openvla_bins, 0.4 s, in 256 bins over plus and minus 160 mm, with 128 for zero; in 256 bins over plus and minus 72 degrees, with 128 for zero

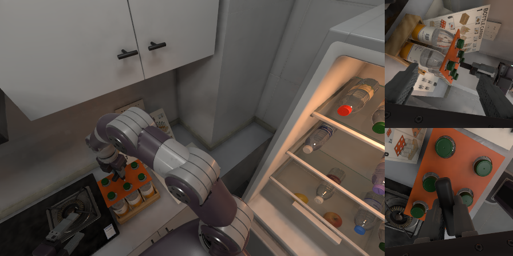R -316 194 746, 0 69 73, 96 20 -20, 19. L -419 356 619, 19 -39 90, 7 -91 -41, 94. Base. Head -36 46. Camera 1760, 0 -69 -72

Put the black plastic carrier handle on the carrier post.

128 131 133 128 128 128 0 128 128 128 128 128 128 255 128 128 128 128 128
